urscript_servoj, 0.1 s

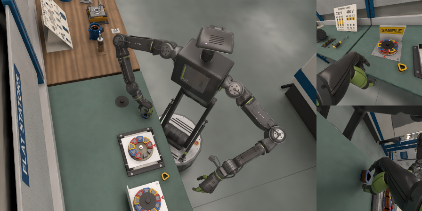R joints 34 74 -83 121 100 -28 -115, 262 -182 23, 42 27 -86, -54 84 0, 29, tips 14 17 124, 15 77 125, 6 43 74, -10 40 66, -21 39 59. L joints 49 76 -67 102 74 -32 43, 496 330 143, 5 -42 -90, -99 -10 0, 29, tips 15 -16 125, 15 -77 125, 6 -43 74, -10 -40 66, -21 -39 60. Torso joints 467. Base. Camera 1048 243 1551, -50 -22 -84, -57 81 12
servoj([0.5939, 1.2883, -1.4540, 2.1195, 1.7536, -0.4847, -2.0015]) # right
rq_move(179) # right
set_thumb([0.014, 0.017, 0.124]) # right
set_index([0.015, 0.077, 0.125]) # right
set_middle([0.006, 0.043, 0.074]) # right
set_ring([-0.010, 0.040, 0.066]) # right
set_little([-0.021, 0.039, 0.059]) # right
servoj([0.8618, 1.3227, -1.1671, 1.7861, 1.2872, -0.5608, 0.7423]) # left
rq_move(178) # left
set_thumb([0.015, -0.016, 0.125]) # left
set_index([0.015, -0.077, 0.125]) # left
set_middle([0.006, -0.043, 0.074]) # left
set_ring([-0.010, -0.040, 0.066]) # left
set_little([-0.021, -0.039, 0.060]) # left
set_torso([0.467])
set_base([0.000, 0.000, 0.0000])

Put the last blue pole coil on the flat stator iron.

servoj([0.5875, 1.2832, -1.4550, 2.1104, 1.7565, -0.4804, -2.0114]) # right
rq_move(223) # right
set_thumb([0.014, 0.029, 0.124]) # right
set_index([0.015, 0.066, 0.125]) # right
set_middle([0.006, 0.044, 0.074]) # right
set_little([-0.021, 0.039, 0.060]) # right
set_base([0.000, 0.000, 0.0003])
